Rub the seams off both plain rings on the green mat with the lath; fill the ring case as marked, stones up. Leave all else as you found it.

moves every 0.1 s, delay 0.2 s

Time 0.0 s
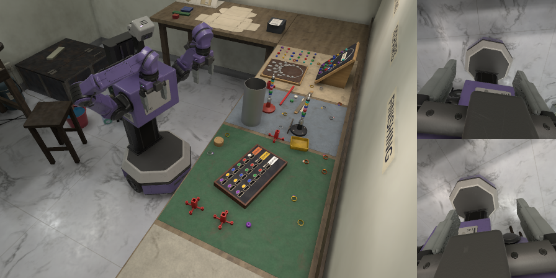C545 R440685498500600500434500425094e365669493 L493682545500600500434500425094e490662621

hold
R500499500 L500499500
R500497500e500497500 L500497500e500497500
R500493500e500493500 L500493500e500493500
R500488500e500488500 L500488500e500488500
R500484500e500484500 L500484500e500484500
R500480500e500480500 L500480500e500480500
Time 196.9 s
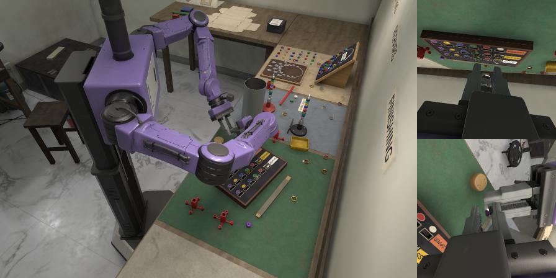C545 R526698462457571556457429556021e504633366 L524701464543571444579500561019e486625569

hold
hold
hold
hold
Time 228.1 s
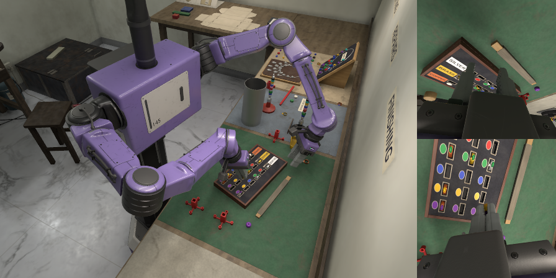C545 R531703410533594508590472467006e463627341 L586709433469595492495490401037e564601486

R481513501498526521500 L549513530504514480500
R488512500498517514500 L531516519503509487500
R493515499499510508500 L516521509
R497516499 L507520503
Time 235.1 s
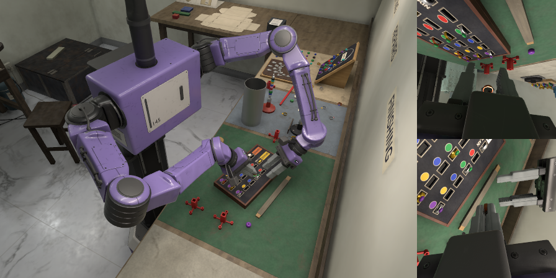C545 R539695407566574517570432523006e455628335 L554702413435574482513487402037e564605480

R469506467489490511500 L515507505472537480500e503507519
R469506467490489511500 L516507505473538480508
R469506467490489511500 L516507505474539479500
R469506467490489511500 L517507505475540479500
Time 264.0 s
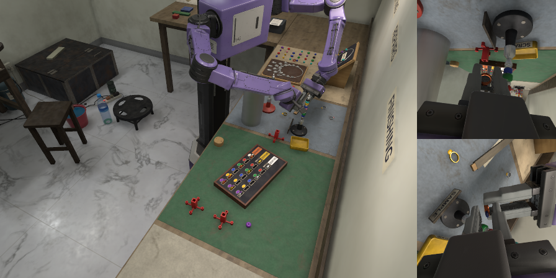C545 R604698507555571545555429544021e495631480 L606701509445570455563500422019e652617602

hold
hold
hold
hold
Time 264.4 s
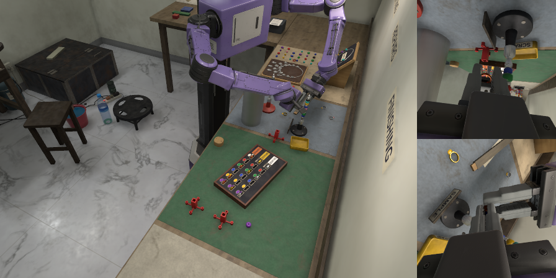C545 R604698507555571545555429544005e495631480 L606701509445571455563500422019e652617602

hold
L500500500500500499518
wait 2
L500500501500500500500
R498498499 L502500503
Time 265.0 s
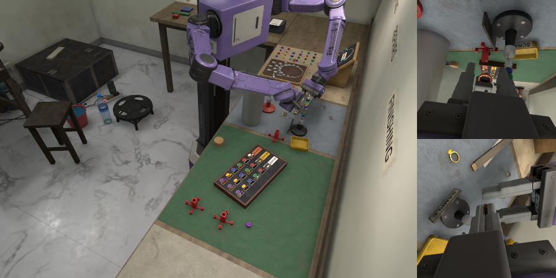C545 R604698507555571545555429544006e495631480 L606701509446571455563499422037e651616602

R495494496 L506500506
R491491493500501501500 L511500510499502499500
R488491489500502502500 L513500514498504496500
R483495484501505505500 L515501520495510491500
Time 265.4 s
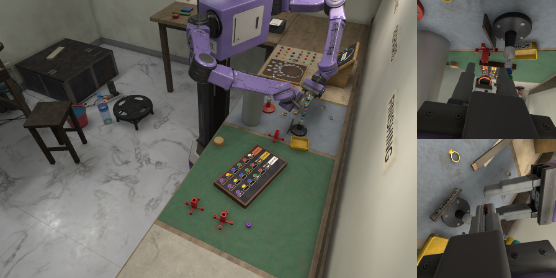C545 R603697506555571545555429544006e494631480 L607701510446571455563499422037e652616603

R477499477502508510500 L516503527491518485500
R470504469503512514500e482489500 L519505535488527478500e507495527
R463507463503515517500e479488499 L522507543485534473500
R460509460503518519500 L524508547485539471500
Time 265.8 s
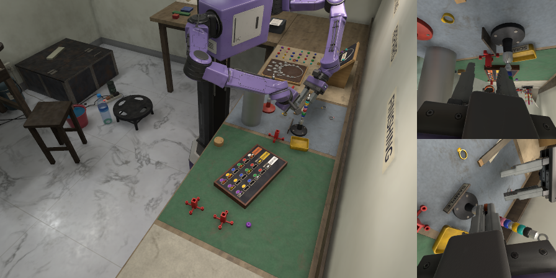C545 R597695501552574542563433540006e490628480 L612702517448574457551487415037e653615608

R458509458503519519500 L524508549485542471500
R457509457502520519500 L524508549486544471500
R457509456502520519500 L525508550487546472500
R457508456501521519500 L525508550489547473500e501501539
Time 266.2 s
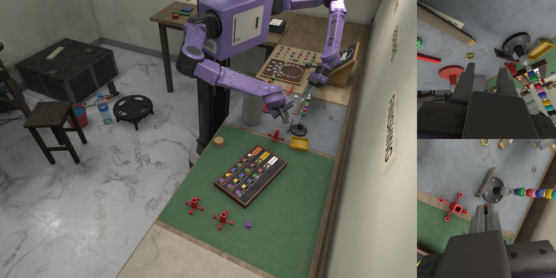C545 R584698488544582535582447522006e483623480 L620704532456583464503461408037e656613619

R457508457500522518500 L525507550490547474500e500505542
R457508457499522517500e488492502 L525507550492548475500e498507540
R457508456499522517500e488492503 L525507550493549476500
R457508456498522516500e491495502 L526508550495550477500
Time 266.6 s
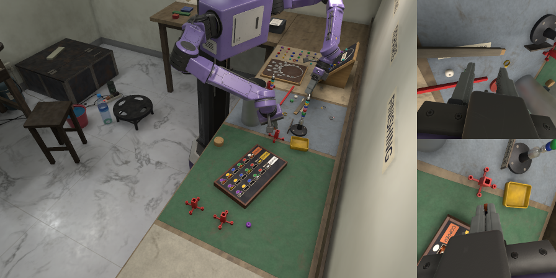C545 R570701473534590527594465500006e478619481 L628707548467590473445458428037e657613633

R457508456498523516500 L526508550496551479500
R457508456497523515500 L526507550498551480500
R457508457496523515500 L525507551499552481500
R456507456495523514500 L525507551501552483500
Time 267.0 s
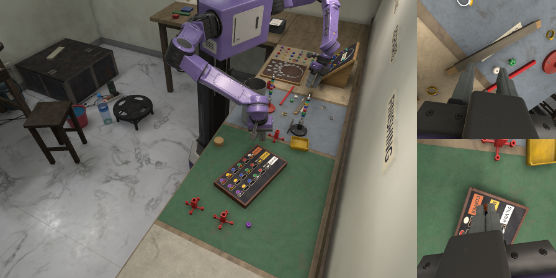C545 R555704458523596518595482476006e474617482 L637709565478596482407474475037e655616647

R456507456494524513500 L526507551503553484500
R457507457494524512500e497499501 L525506549504551486500
R459507459494523512500e500501500 L523506545505548487500
R465506464494520510500 L518507537505539490500
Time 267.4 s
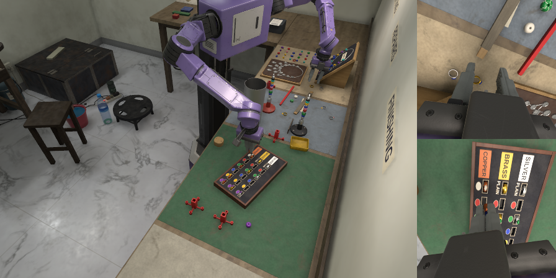C545 R541706444511599509587495451006e473615482 L646711581489599492406493533037e651621661

R473506472495515508500 L514509527505528493500
R482509482496510505500 L509513517503517496500
R490514490 L505519509502509498500
R496516496 L502520504
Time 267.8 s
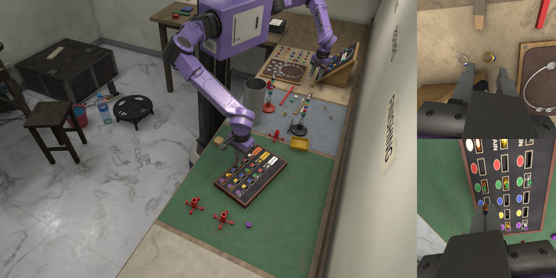C545 R529708433501600501575500433006e473615482 L651714593498600499427500569037e645628671

R499514499 L500516501
R500509500 L500510500
R500505500
hold
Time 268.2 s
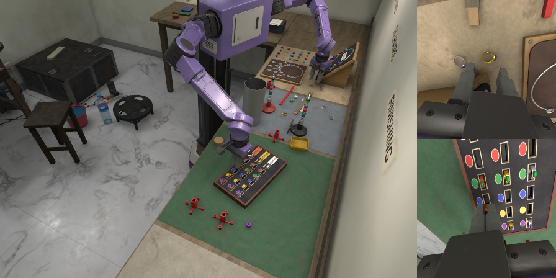C545 R528713431500600500573500431006e475617482 L652720594499600500431500573037e646628669

hold
hold
R500501500 L500500500500500500503
R500502500
R500506500 L499503499
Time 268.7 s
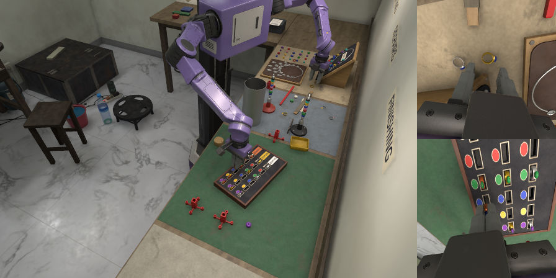C545 R528714431500600500573500431006e475617481 L652721594500600500431500573037e646627669

R501510500 L499507499
R501515500 L499513499
R500517500 L500517500
R500516499 L500518500
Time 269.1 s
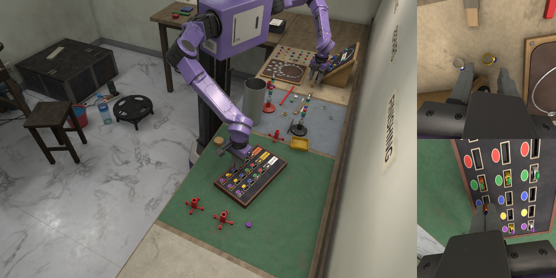C545 R528716431500600500573500431006e476618481 L652721594500600500431500573040e647627668

R500512499 L500516500
R500509500 L500511500
hold
hold
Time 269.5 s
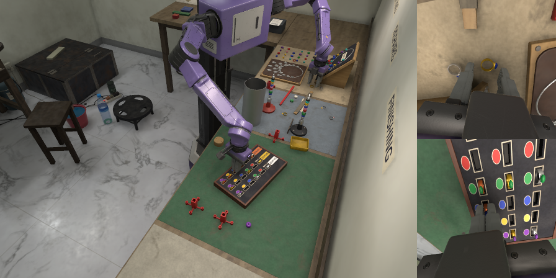C545 R528719431500600500573500431006e478620481 L652727594500600500431500573040e650625663

hold
R500500500
hold
hold
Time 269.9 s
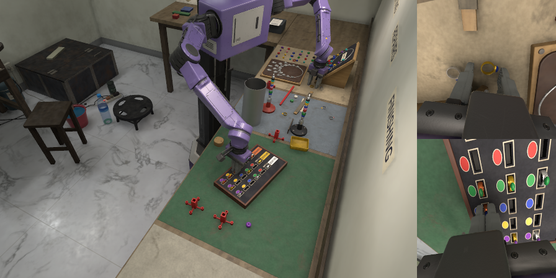C545 R528722431500600500573500431006e478621481 L652728594500600500431500573040e650625662

L500500500500500500460
hold
L500500500
hold
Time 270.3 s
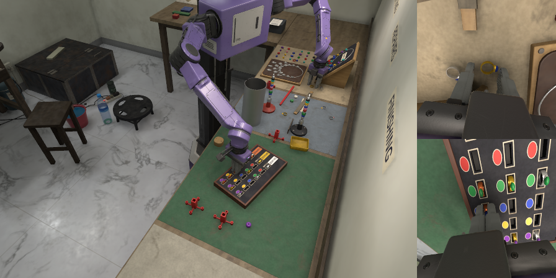C545 R528722431500600500573500431006e478621481 L652728594500600500431500573026e650625662

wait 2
R500500500500500500515 L500497500
R500499500 L500493500
R500495500 L500482500
R500488500 L499473499
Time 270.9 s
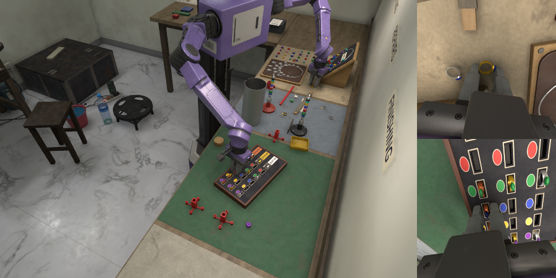C545 R528722431500600500573500431021e478621481 L652728594500600500431500573025e650625662

R499478500 L497471497
R500471500 L493476495
R500473500e490489503 L492491494
R500480500e490494503 L492505494
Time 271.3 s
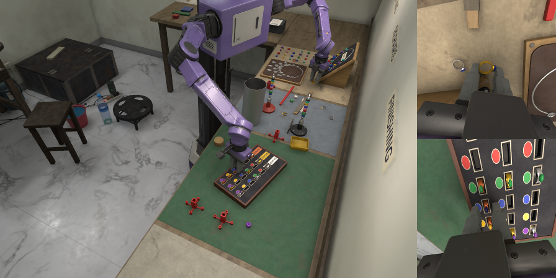C545 R528717431500600500573500431021e477619481 L652720593500600500431500573025e647626668

R500489500 L495517496
L498523498
L499523499
L500520500e508498487
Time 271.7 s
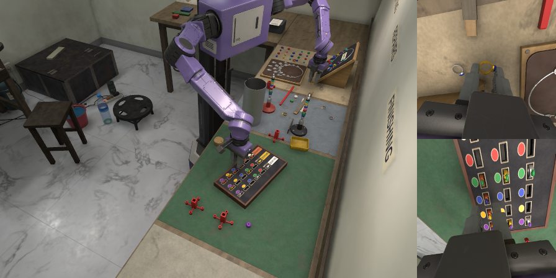C545 R528711431500600500573500431021e474616482 L649721592500600500431500573025e648625665

L500514500e505501492
L500508500
hold
L500501500
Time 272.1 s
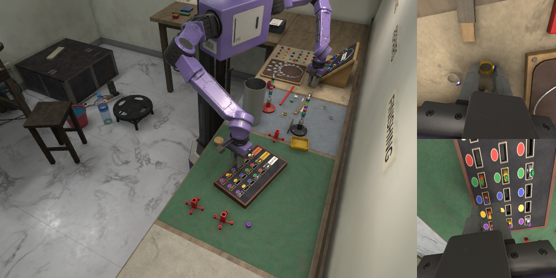C545 R528711431500600500573500431021e474616482 L649728592499600500431500573025e651624660

hold
hold
L500500500500500499513
hold
hold
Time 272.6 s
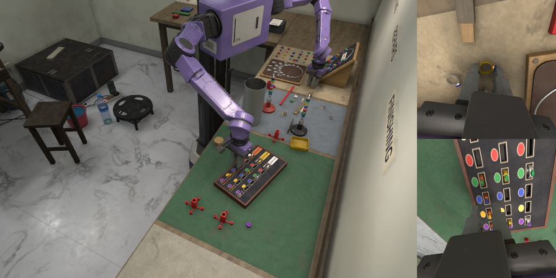C545 R528711431500600500573500431021e474616482 L649728592500600500431500573028e651624660

hold
L499497500
L499492500
L500483500
L500474500500501500500
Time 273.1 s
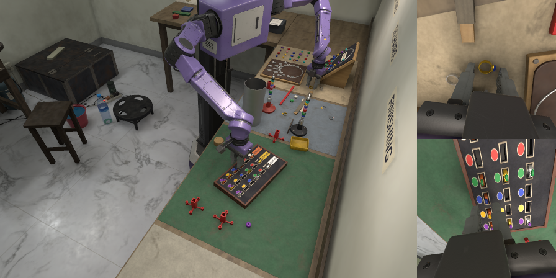C545 R528711431500600500573500431021e474616482 L649728592501600500431500573038e651624660

L500471500500506500500
L500475499500514501500
L500482498500526501500
L500488497500538500500
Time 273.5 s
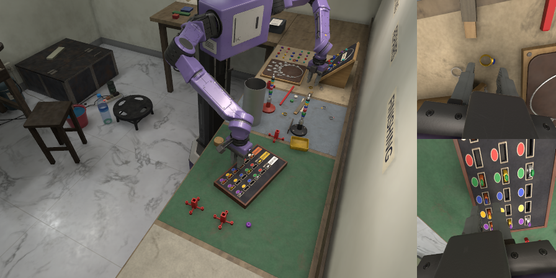C545 R528711431500600500573500431021e474616482 L649721592501600500432501574038e649625665

L500492496500547500500
L500494495500552500500
L500494495500554500500
L500494495500555500500
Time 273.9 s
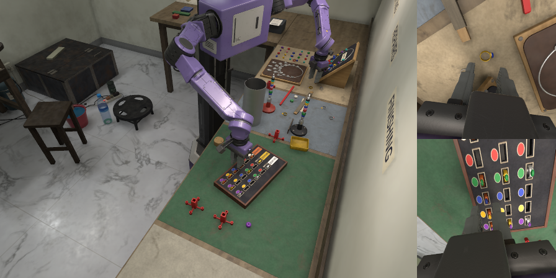C545 R528711431500600500573500431021e474616482 L649716591500600500464500593038e647626667

L500495496500554500500
L500495496500551500500
L500498496500544500500
L500502497500533500500
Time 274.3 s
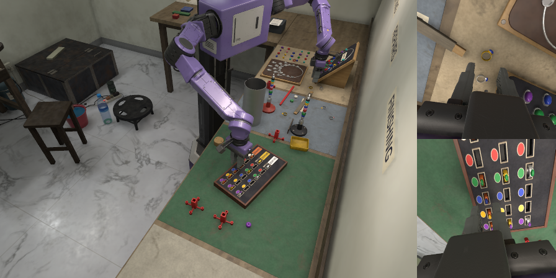C545 R528711431500600500573500431021e474616482 L649714589500600500525500597038e648625666

L500509498500521500500
L500517500500511500500
L500519500
L500516500
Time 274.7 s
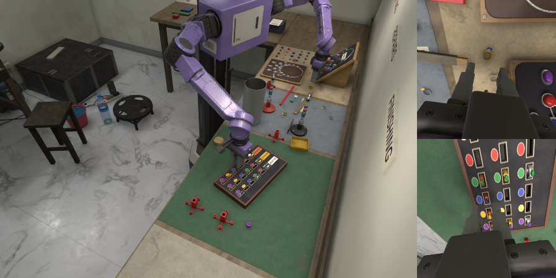C545 R528711431500600500573500431021e474616482 L649715588500600500563500578038e649623664

L500510500
hold
hold
hold
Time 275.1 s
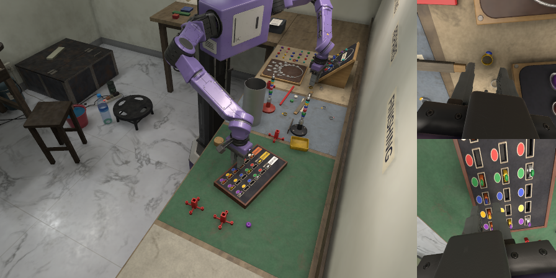C545 R528711431500600500573500431021e474616482 L649720588500600500566500575038e651622660

hold
L501502499500503500491
L501504498500505499500
L501509498500506499500
L501514498499506500500
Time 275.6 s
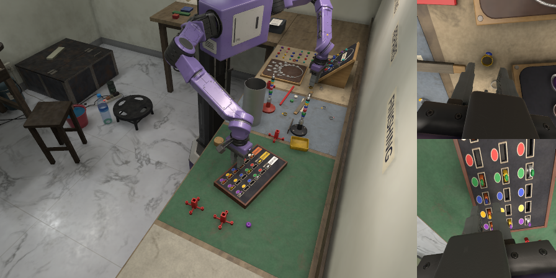C545 R528711431500600500573500431021e474616482 L649721588500600500566500575029e651622660

L501518499e504503491
L501518500
L500514500
L500509500
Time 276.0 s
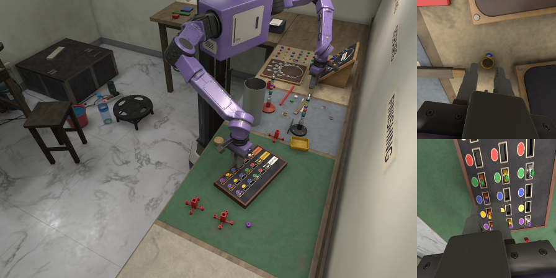C545 R528711431500600500573500431021e474616482 L650725587500600500571500570029e652622657

hold
hold
hold
L500500500500500500471
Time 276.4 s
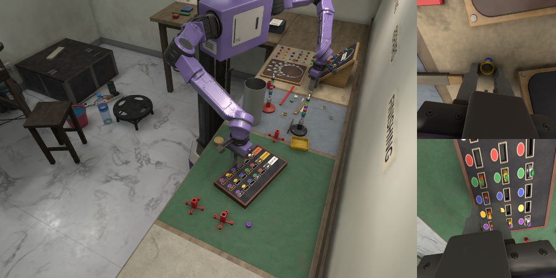C545 R528711431500600500573500431021e474617482 L650728587500600499572500570029e653623654

hold
hold
hold
hold
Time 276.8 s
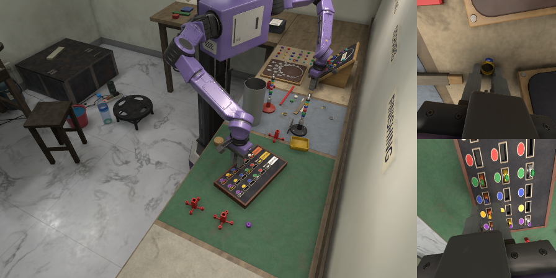C545 R528711431500600500573500431021e474617482 L650728587500600500572500570019e653623654

hold
R502498503500502499500 L500498500
R506496508501504498500 L500493500
R514491520503511496500 L500482500
R524486534506519494500 L499472499
R535479551510528492500 L495464495499497501500
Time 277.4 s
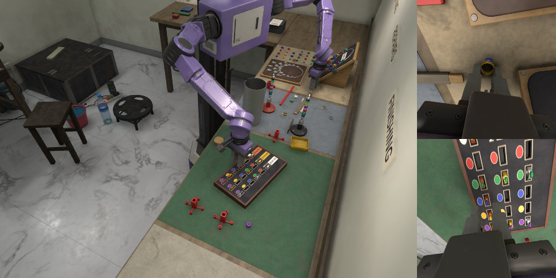C545 R529710432501600501571500429021e473616482 L650727587500600499572500570019e653623655

R543474563514534491500 L490460489498492503500
R548470570517538490500 L479462476496484507500
R550469573519540491500e493484505 L468465461494475512500
R551468574521540492500e498485504 L457468448492467517500e511482471
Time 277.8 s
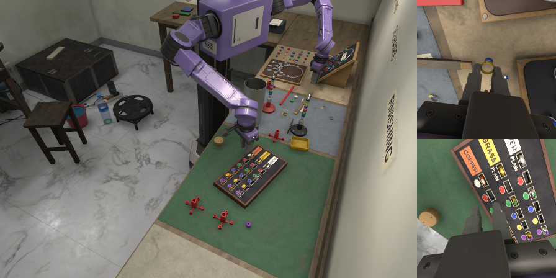C545 R541703449512599509545503411021e471612483 L648715585498600498568503573019e651623661

R551469574523539494500e502486503 L450468439492462520500e512481464
R551468574525539495500 L445468435493460523500e511482461
R551467575527538496500 L444467434495459526500
R551466575528537497500 L444467434497459528500
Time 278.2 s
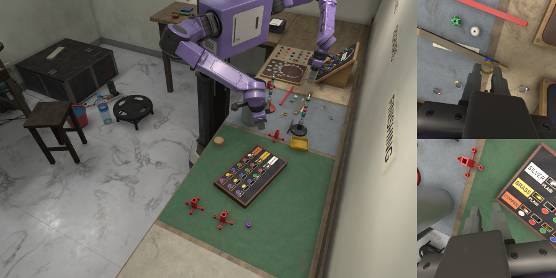C545 R558693473528593522503522403021e470606485 L634705568484598487535519592020e653617653

R551466574529535498500 L444467433498460530500
R550467572530533500500e523487501 L444466433500461531500
R547469568530531501500e525489501 L445466434502463532500
R540475558526525501500 L449468438504467531500
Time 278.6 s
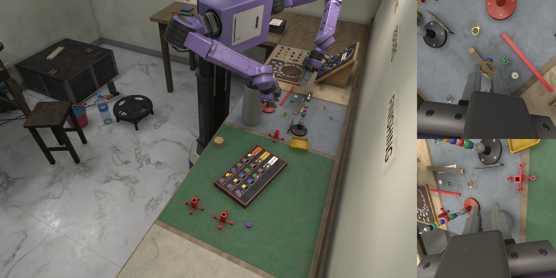C545 R575682497543583535466551421021e475599485 L615694547464589472483524596020e656610638

R533482546521519501500 L455472446504472529500
R524494533514512500500 L467479459503479522500
R519504522 L479486473502486515500
R514510515 L489492486501493508500
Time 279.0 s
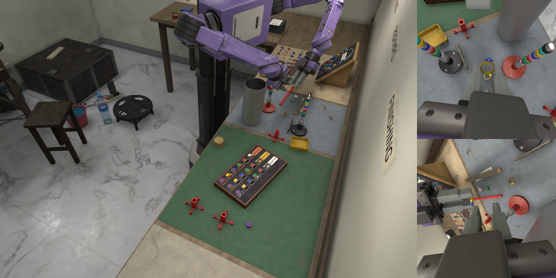C545 R588674515553573543446568450021e483596486 L599684527449576460445507583020e655608622

R512510510
R507508506
R504505503
hold
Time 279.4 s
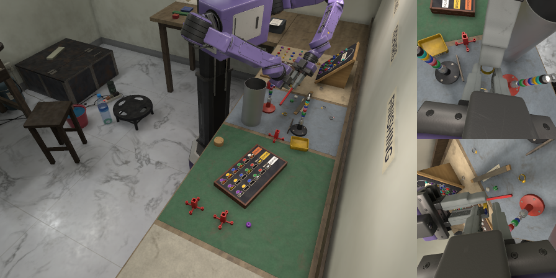C545 R592677520554571544445570455021e490596485 L595681522445571456437500578020e655608618

R500501500500500500480
R500500500
hold
hold
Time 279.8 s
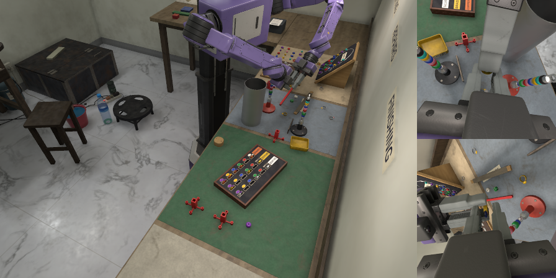C545 R593678521555571545445570455007e491597485 L595681522445571456437500578020e655608617

L500500500
hold
hold
L500500500500500500518
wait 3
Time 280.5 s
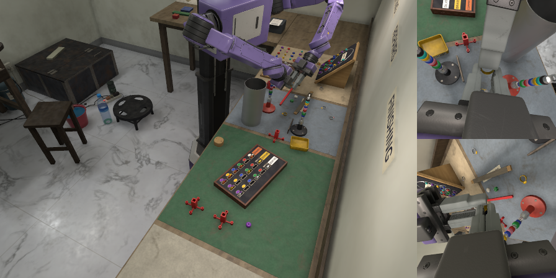C545 R593678521555571544445570455006e491597485 L595681522445571456437500578028e654608617

R498497498 L503500503
R495493496 L507500506
R491492491499499500500 L510501509500501499500
R488493486497497500500 L510503509500502498500e503506512
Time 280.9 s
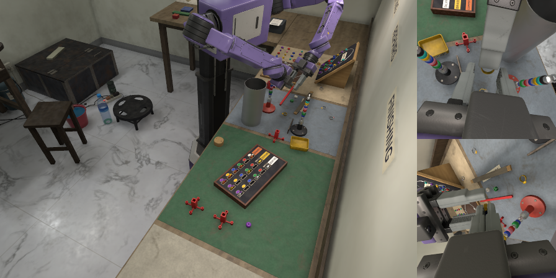C545 R593678521554571544445570455006e491597485 L595681522445571456437500578037e655608618

R482500475491492499500 L509507508500505493500
R476509460485486499500 L506514505499510488500
R468518445478479498500 L503519502499514482500
R462525433474474499500 L502524501500518478500
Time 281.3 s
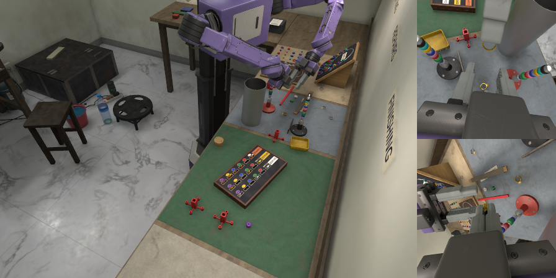C545 R589676516553572544447569451006e486596486 L598682525446572457439502579037e655609621

R458528425472469500500e479515497 L502527501500521476500
R455529422471467501500e483519496 L502528502501523476500
R455529421472465502500 L503528502502524477500
R454529421473464503500 L503527503503524477500
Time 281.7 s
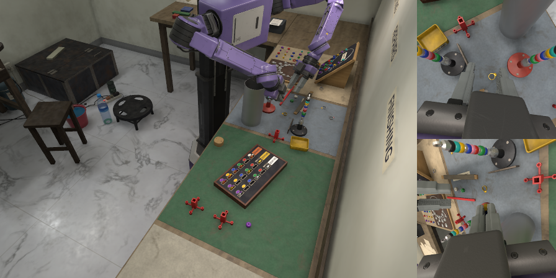C545 R578683497544582536466553422006e479600485 L599689526456583465457515589037e653605614

R454529421475463505500 L503527503504525478500
R454529421476462506500 L502526503505525479500
R454528420478461507500e505518495 L503527503506526480500e482501465
R455528420479460508500e509520494 L503526503507526481500e481505465
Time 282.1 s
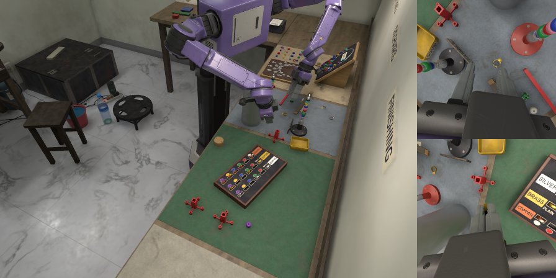C545 R563692471530592524501525403006e475606484 L600699527472593478488520597037e648602602

R455527422481461509500e513521494 L503525502508526482500e481507466
R457526425483462510500e517520494 L502522502508524484500
R462523434486466510500e518519495 L502521502508520488500
R470519448490473509500e516518497 L501519501506514491500
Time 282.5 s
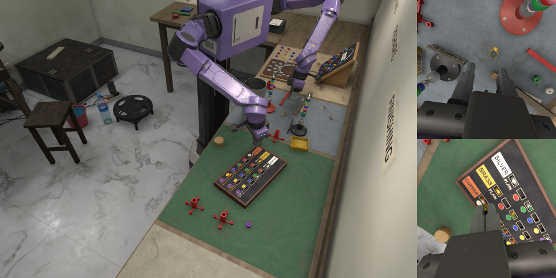C545 R548701445514598511543505410006e477612482 L601707528489599491521511597037e642603591

R481517465493481506500 L501519501504509495500
R490518481 L501521501
R496518492 L501520501
R499515497 L500517501
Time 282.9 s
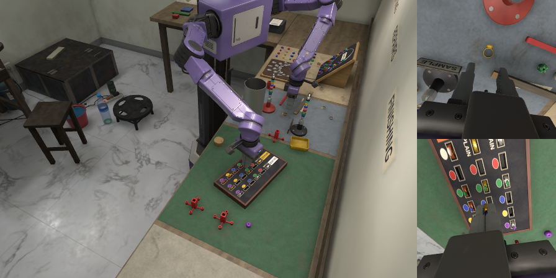C545 R536708426502600502570500429006e483618480 L601714528500600500540500592037e637606583

R500510499 L500510500
hold
hold
hold
